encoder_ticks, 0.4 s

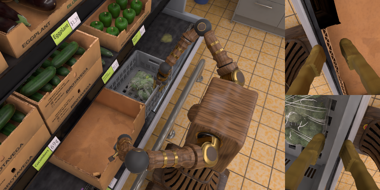R joints 127 29 31 118 -85 -40 166, 434 -200 162, 14 0 -99, -99 4 -14, 25. L joints 125 40 21 116 -92 -35 153, 427 296 116, 14 -1 -99, 99 0 14, 25. Torso joints 323. Camera 112 780 1493, 23 -54 -81, -89 -45 4
3488,2373,2402,3385,1085,1587,3936,25,3471,2508,2282,3366,1006,1646,3791,25,323

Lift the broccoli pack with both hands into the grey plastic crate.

3487,2374,2402,3383,1088,1587,3931,0,3471,2504,2281,3368,997,1648,3803,0,323
